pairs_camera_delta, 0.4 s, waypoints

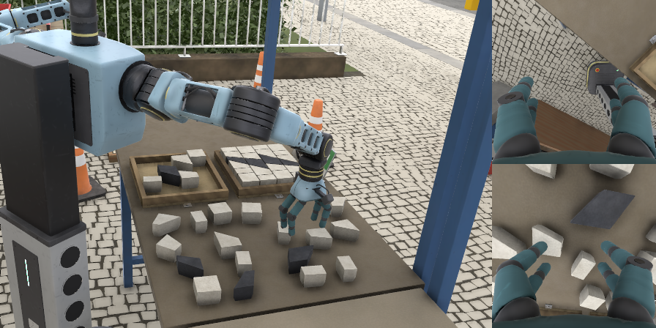R 146 150 1387, -8 90 44, -88 15 -46, 76, tips 19 -46 131, 19 46 131, -19 46 131, -19 -46 131. L -537 -304 1818, -7 90 43, 80 31 -52, 112, tips 19 66 131, 19 -66 131, -19 -66 131, -19 66 131. Base. Camera 1646, 7 -90 -44

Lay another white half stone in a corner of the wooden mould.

R: position x=+98 y=+69 z=-84 rotation rx=-1.5 ry=+15.4 rz=+7.2 grip=+1 thumb thumb_x=+0 thumb_y=-1 thumb_z=+0 index index_x=+0 index_y=+0 index_z=+0 middle middle_x=+0 middle_y=+0 middle_z=+0 ring ring_x=+0 ring_y=-1 ring_z=+0 | L: position x=+1 y=+0 z=+0 rotation rx=+0.0 ry=+0.0 rz=+0.1 | base forward=+0 left=+0 turn_left=+0.0
